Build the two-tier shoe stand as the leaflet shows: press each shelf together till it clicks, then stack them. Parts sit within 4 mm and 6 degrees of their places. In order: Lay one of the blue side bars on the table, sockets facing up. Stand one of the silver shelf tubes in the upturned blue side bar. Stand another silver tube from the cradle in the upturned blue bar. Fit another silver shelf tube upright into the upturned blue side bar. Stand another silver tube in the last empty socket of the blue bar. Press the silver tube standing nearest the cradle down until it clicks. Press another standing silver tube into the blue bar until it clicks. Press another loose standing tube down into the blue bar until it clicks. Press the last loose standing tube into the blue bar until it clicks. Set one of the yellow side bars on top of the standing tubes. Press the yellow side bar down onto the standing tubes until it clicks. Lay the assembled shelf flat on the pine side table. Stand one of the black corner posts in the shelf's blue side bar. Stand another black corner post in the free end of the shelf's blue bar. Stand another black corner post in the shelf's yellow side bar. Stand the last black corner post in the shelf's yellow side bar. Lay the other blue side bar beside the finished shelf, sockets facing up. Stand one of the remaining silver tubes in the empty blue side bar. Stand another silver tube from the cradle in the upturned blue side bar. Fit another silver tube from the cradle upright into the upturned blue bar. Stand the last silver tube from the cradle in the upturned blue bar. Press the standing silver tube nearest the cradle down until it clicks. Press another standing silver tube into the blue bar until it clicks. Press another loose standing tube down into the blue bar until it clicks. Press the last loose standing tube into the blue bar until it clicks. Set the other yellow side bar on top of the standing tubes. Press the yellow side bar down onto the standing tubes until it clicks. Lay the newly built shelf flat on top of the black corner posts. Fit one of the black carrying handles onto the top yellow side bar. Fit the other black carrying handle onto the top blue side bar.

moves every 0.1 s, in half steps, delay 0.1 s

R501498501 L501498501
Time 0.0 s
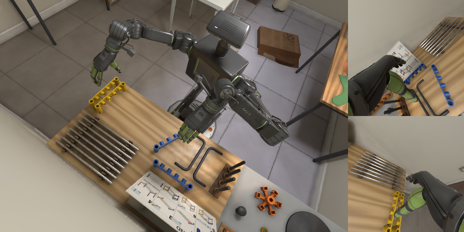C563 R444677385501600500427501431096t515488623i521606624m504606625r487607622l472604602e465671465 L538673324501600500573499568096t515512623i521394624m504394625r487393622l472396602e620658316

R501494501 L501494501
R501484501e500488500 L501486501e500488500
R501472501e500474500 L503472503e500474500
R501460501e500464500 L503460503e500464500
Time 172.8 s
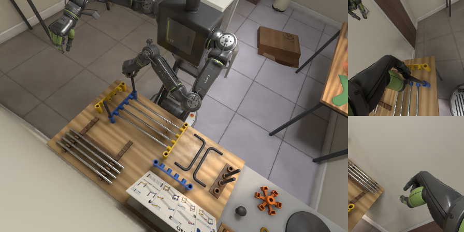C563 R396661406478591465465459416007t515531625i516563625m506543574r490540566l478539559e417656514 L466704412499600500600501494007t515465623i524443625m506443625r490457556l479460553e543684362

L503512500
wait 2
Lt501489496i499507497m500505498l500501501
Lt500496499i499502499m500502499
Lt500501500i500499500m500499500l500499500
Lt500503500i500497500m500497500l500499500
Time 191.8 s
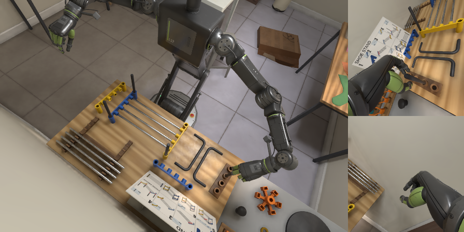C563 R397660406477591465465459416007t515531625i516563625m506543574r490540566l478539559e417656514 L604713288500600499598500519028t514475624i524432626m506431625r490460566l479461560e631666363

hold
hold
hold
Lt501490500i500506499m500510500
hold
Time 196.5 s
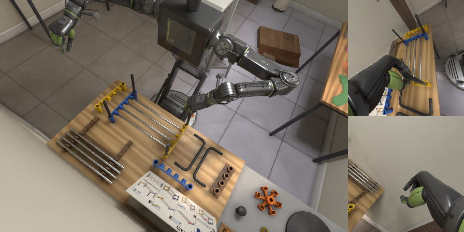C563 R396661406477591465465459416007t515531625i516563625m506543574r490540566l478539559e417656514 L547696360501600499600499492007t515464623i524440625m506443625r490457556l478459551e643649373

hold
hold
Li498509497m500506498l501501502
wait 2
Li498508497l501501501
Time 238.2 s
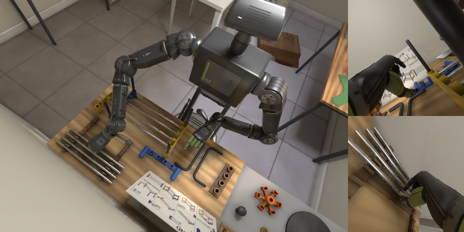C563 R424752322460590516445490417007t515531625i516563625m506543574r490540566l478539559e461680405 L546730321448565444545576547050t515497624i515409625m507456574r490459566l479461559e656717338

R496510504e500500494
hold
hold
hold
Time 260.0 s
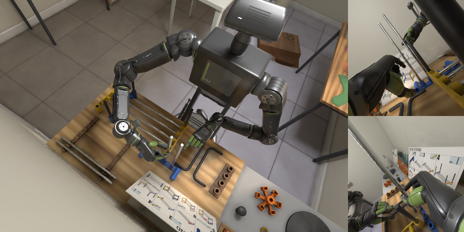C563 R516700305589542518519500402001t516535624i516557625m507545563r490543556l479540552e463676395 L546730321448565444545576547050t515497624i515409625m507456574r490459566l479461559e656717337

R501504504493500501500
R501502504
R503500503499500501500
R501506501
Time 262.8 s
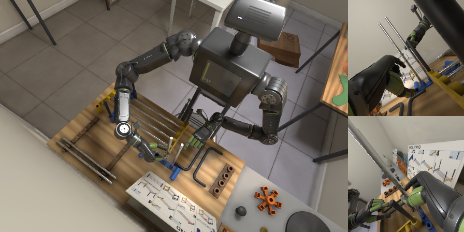C563 R516706305589543516520497402003t516534624i516559625m507545563r490543556l478540553e464680396 L546730321448565444545576547050t515497624i515409625m507456574r490459566l479461559e656717337

Rl501500500
R499498501i500501500m500500501r500499501l501500501
R486490500i500502500m500499505r500498504l500500503
R469484496500500503500t499499500m500499504r500498506
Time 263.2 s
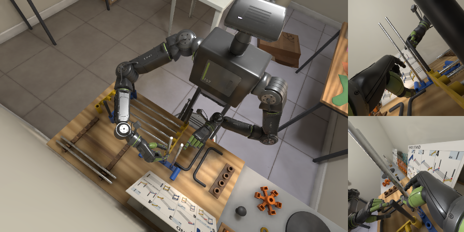C563 R516706305589543516520497402005t516532624i516560625m507545563r490543556l479540553e464680396 L546730321448565444545576547050t515497624i515409625m507456574r490459566l479461559e656717337

R452492496501504510500i499502501m499499507r500499503l500500502
R442504500504508519500t499499501m499500504r500498504l501500502
R436516505505512528500m500501504r500498504
R435522506505514534500m500500502l500500502e481464521
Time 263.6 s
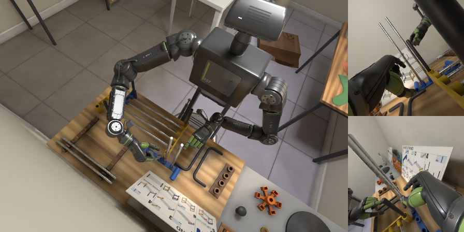C563 R504706305585551514516500401007t515531624i515563626m506543570r490540562l478540557e462676396 L546730321448565444545576547050t515497624i515409625m507456574r490459566l479461559e656717337

R435528506505516534500m500500502r500500502l500500502e482464519
R433528505505516534500m500500502
R435528504506516536500m500500502r500501501
R436528505506516536500l501500501
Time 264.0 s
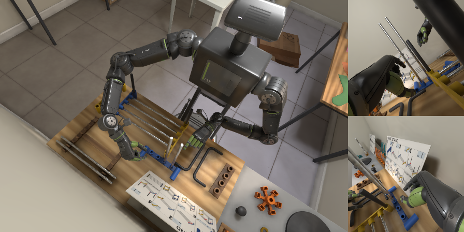C563 R489714305570571507503507400007t515531625i515563626m506544573r490540565l478540559e459669401 L546730322448565444545576547050t515497624i515409625m507456574r490459566l479461559e656717337

R436528505506516536500
R436528505506516536500l500499501
R435528504506516536500
R436530505505516534500
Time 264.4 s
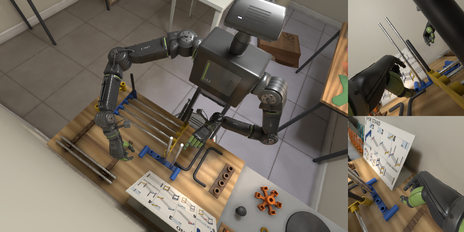C563 R473721306550587503489510401007t515531625i515563626m506543574r490540566l479539560e457664403 L546730321448565444545576547050t515497624i515409625m507456574r490459566l479461559e656717337

R438530504505516534500
R438530504506516536500e497480491
R436528502506516536500e499480487
R436530502505514537500
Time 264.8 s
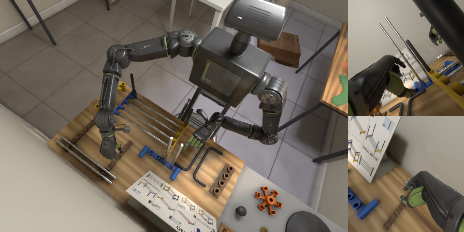C563 R458729307526596503474510404007t515531625i515563626m506543574r490540566l478539560e456661403 L546730322448565444545576547050t515497624i515409625m507456574r490459566l479461559e656717337

R438530504505514537500
R438532504506516536500
R436532502506516536500
R436532502506516536500
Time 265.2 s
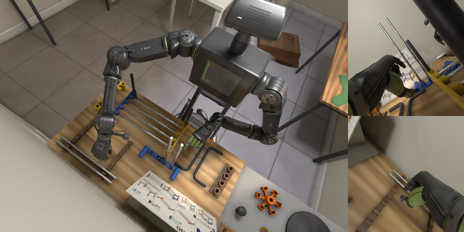C563 R442736307500600505462505408007t515531625i515563626m506543574r490540566l478539560e457660400 L546730322448565444545576547050t515497624i515409625m507456574r490459566l479461559e656717337

R436532502506516536500
R436532502506516536500
R438532504506516536500
R442530502505514534500
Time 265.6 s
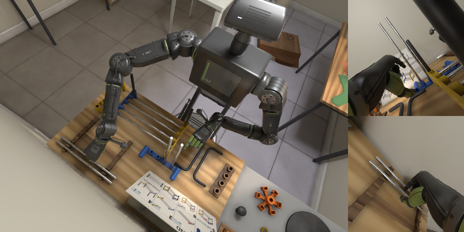C563 R427744308476596511450498413007t515531625i515563626m506543574r490540566l478539560e459664394 L546730321448565444545576547050t515497624i515409625m507456574r490459566l479461559e656717337

R455526501503512527500e521522467
R469516502502508520500
R484506501
R497500503501502504500
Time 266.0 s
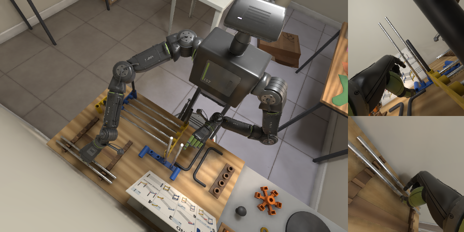C563 R417748308460590516445490417007t515531625i515563626m506543574r490540566l478539560e463669387 L546730321448565444545576547050t515497624i515409625m507456574r490459566l479461559e656717337

hold
R501498501500500500500
hold
hold
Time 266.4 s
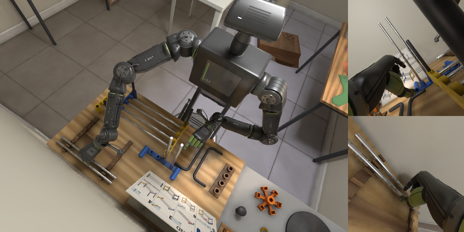C563 R417749308460590516445490417007t515531625i515563626m506543574r490540566l478539560e464669387 L546730322448565444545576547050t515497624i515409625m507456574r490459566l479461559e656717337

R497510503
R491522505
R489528505
R490524504
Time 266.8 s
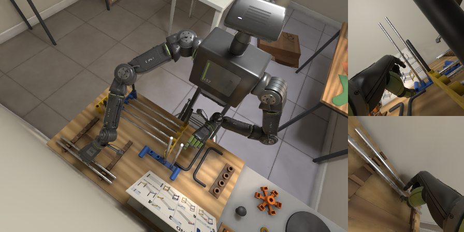C563 R415752309460590516445490417007t515531625i515563626m506543574r490540566l478539560e465671386 L546730321448565444545576547050t515497624i515409625m507456574r490459566l479461559e656717337

R496512504
R501502501
hold
hold
Rt500506500i501493500
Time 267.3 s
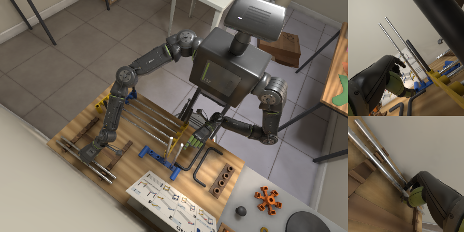C563 R414755309460590516445490417007t515531625i515563626m506543574r490540566l478539560e466674385 L546730321448565444545576547050t515497624i515409625m507456574r490459566l479461559e656717337

hold
Rt500506500i501492500
Rt501504498i501495498
Rt501509497i502490496m500500499r500500499l501501498
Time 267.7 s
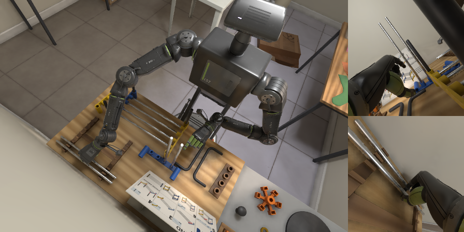C563 R414755309460590516445490417002t515534625i516558627m506543574r490540566l478539560e466674385 L546730321448565444545576547050t515497624i515409625m507456574r490459566l479461559e656717337

Rt502515495i503485494m500500497r500500497
Rt501516494i502485494l501500497
Ri502485494m500500497r500500497l501500497
Rt502515495m500500497r500500497
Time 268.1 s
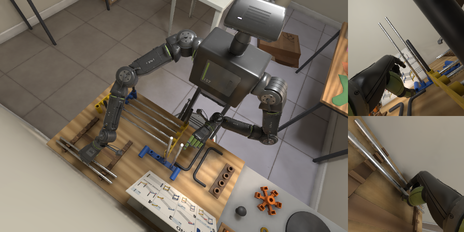C563 R414755309460590516445490417000t515535624i516557626m506544571r490540563l479539557e466674385 L546730321448565444545576547050t515497624i515409625m507456574r490459566l479461559e656717337

Rm500500497r500500497l500500498
Rm500500497r500500497l500500498
R501496501
R501488501m500500497r500501497l500501498
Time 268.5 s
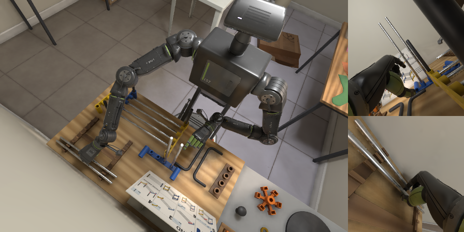C563 R414755309460590516445490417000t515535624i517557626m506544567r490540560l479540554e466674385 L546730321448565444545576547050t515497624i515409625m507456574r490459566l479461559e656717337

R501476501
R508458500499498499500m500500497l500501498
R517440503497498494500
R528418504498498489500m500501498r499501499l500501499e471446536
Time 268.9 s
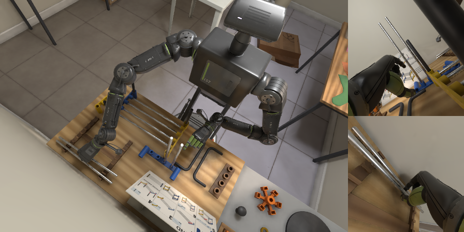C563 R415749309461591515445490417000t515535624i517557626m507544564r491541557l479541552e464671387 L546730321448565444545576547050t515497624i515409625m507456574r490459566l479461559e656717337

R537404504498496486500e471438536
R544398503496494484500e475438540
R545398504495494483500r500502499e479446539
R544396503496494481500e485448536
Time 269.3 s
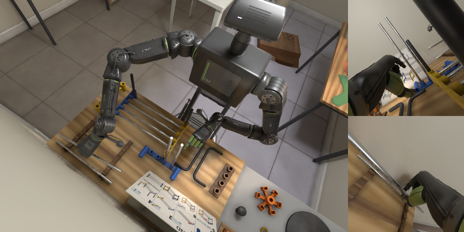C563 R423729310470595511447493415000t515535624i517557626m507545563r490542556l478542551e458659396 L546730322448565444545576547050t515497624i515409625m507456574r490459566l479461559e656717337

R544396503496494481500e489454532
R548396502495494480500e491458528
R552404503495494477500e495462527
R559422505494492470500e496472525
